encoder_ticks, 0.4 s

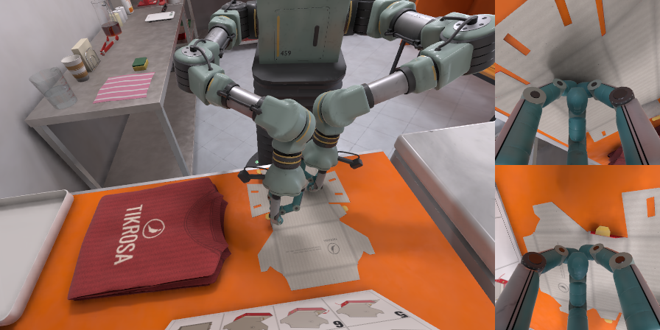R joints 92 11 -99 74 -133 89 64, 651 -40 53, 37 -5 -93, -84 39 -36, 7, tips 0 -4 141, 9 6 147, 17 -9 108. L joints 99 21 -112 101 -115 71 77, 517 38 15, 18 -14 -97, 96 25 14, 6, tips 0 6 142, 7 -4 145, 17 10 108. Torso joints 273. Base. Camera 943 -43 571, -66 -14 -74, -12 99 -8
3100,2176,919,2887,534,3065,2773,7,0,-4,141,9,6,147,17,-9,108,3174,2284,769,3202,744,2850,2920,6,0,6,142,7,-4,145,17,10,108,273,0,0,2048

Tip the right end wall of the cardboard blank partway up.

3126,2228,883,2942,564,3142,2764,6,0,-4,142,8,5,146,17,-9,108,3164,2281,764,3196,738,2845,2923,13,0,4,141,18,-8,151,17,10,108,273,0,0,2048
